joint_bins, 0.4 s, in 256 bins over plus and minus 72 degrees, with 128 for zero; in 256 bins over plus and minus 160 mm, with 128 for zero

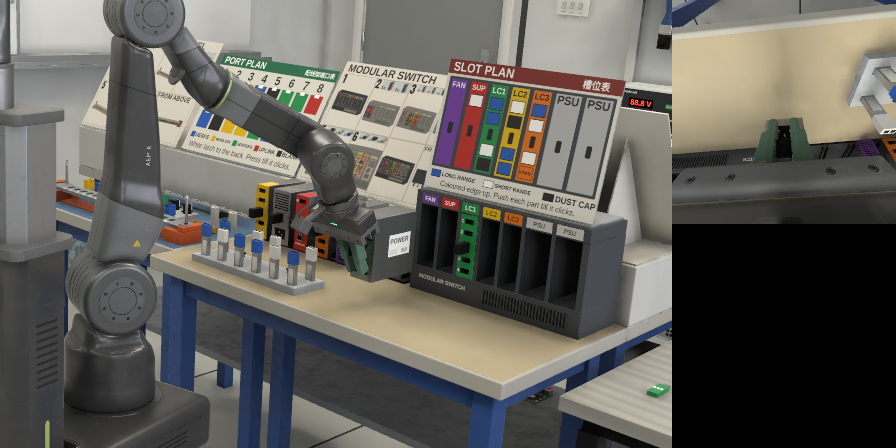R joints 31 13 104 13 40 -27, 414 -246 78, 43 -9 -90, 21 98 1, 14. Torso joints 286. Base. Camera -1108 -1046 574, 85 47 -24, 50 -86 7

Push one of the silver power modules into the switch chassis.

152 139 112 139 139 99 0 128 128 128 128
